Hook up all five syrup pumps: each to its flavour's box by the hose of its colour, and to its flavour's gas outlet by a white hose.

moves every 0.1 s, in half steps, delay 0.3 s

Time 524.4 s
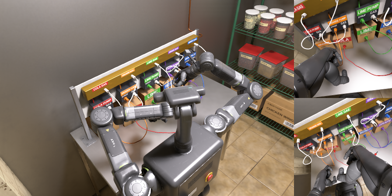C540 R526682484435565461483538591018t517524606i517570607m507543574r490540566l479539559e624689473 L506724465518595524580500440018t517476606i517430608m506456574r490460566l479461560e443670413

R503474508529472504500
R501474507528472503500
R501474507528472503500
R499476506529474504500
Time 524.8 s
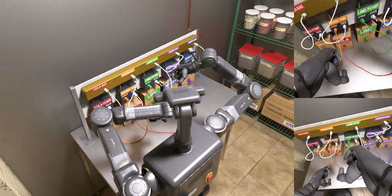C540 R527676487442572462461516591018t517524606i517570607m507543574r490540566l479539559e624689473 L506724465518595524580500440018t517476606i517430608m506456574r490460566l479461560e443670413

R499476506529474504500
R499478506528472503500
R501478507528472503500
R500480504528472503500
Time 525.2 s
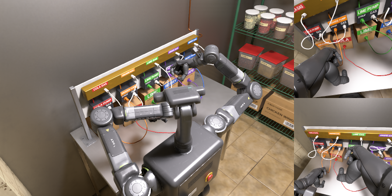C540 R528671489447578467444497583018t517524606i517570607m507543574r490540566l479539559e624688474 L506724465518595524580500440018t517476606i517430608m506456574r490460566l479461560e443670413

R500480504529472504500
R498482504529472504500
R497484505528474503500
R498486504526474502500
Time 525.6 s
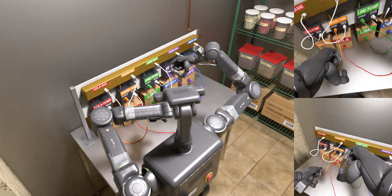C540 R529667491451583473429480567018t517524606i517570607m507543574r490540566l479539559e623688475 L506724465518595524580500440018t517476606i517430608m506456574r490460566l479461560e443670413

R498488504525476504500
R499492502523478503500
R498494499519482503500
R499496497513488502500
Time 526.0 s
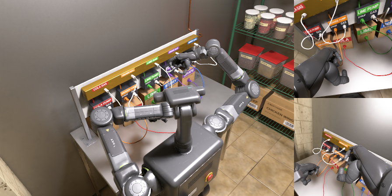C540 R529664492454587481418467546018t517524606i517570607m507543574r490540566l479539559e621688476 L506724465518595524580500440018t517476606i517430608m506456574r490460566l479461560e443670413

R497496496506494501500
hold
hold
R498498499
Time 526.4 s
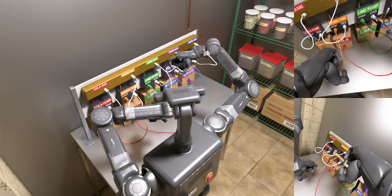C540 R529663493454588487414459530018t517524606i517570607m507543574r490540566l479539559e621688476 L506724465518595524580500440018t517476606i517430608m506456574r490460566l479461560e443670413

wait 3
R496500495 L496500495
hold
R496498495
hold
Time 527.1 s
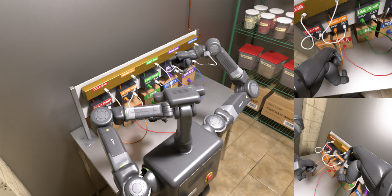C540 R529663493454588488414459529018t517524606i517570607m507543574r490540566l479539559e621688476 L506724465518595524580500440018t517476606i517430608m506456574r490460566l479461560e443670413

hold
L498498499
B500498500
B500492500
B500484500
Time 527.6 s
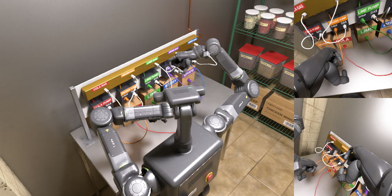C540 R529663492454588488414459529018t517524606i517570607m507543574r490540566l479539559e621688477 L506724465518595524580500440018t517476606i517430608m506456574r490460566l479461560e442670413

B500477500
R506500505500500500500 B500470500
B499464500
B499458500
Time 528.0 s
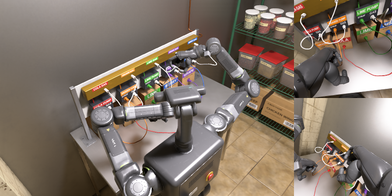C540 R530663494454588488413459529018t517524606i517570607m507543574r490540566l479539559e624688479 L507724467519595525580500440018t517476606i517430608m506456574r490460566l479461560e445670415

R497498496 B500453500
B500451500
B499448500
B499445500
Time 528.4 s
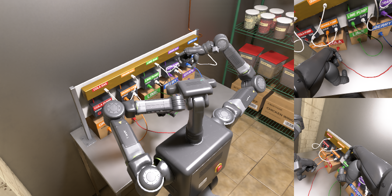C540 R543663505454588488413459529018t517524606i517570607m507543574r490540566l479539559e636688488 L520724477519595524580500440018t517476606i517430608m506456574r490460566l479461560e457670425

B500443500
B500445500
B499446500
B499447500
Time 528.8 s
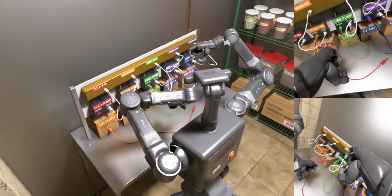C540 R560663519454588488413459529018t517524606i517570607m507543574r490540566l479539559e653688503 L537724492519595524580500440018t517476606i517430608m506456574r490460566l479461560e474670440

B499450500
B500454500
B500460500
B500465500
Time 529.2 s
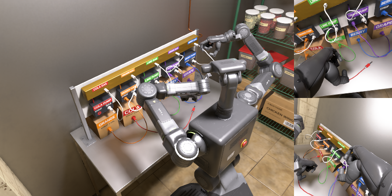C540 R577663533454588488413459529018t517524606i517570607m507543574r490540566l479539559e671688519 L554724506518595524580500440018t517476606i517430608m506456574r490460566l479461560e492670455

B500472500
B500478500
B499485500
R497498496 B499492500
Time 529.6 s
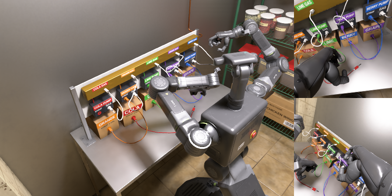C540 R593663547454588488414459529018t517524606i517570607m507543574r490540566l479539559e684688531 L570724519518595524580500440018t517476606i517430608m506456574r490460566l479461560e506670467

hold
hold
hold
hold
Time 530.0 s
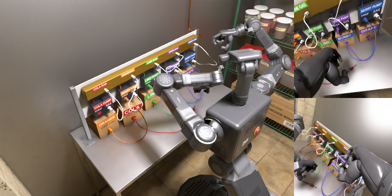C540 R598663551454588488413459529018t517524606i517570607m507543574r490540566l479539559e690688536 L575724524518595524580500440018t517476606i517430608m506456574r490460566l479461560e511670471

hold
hold
hold
hold
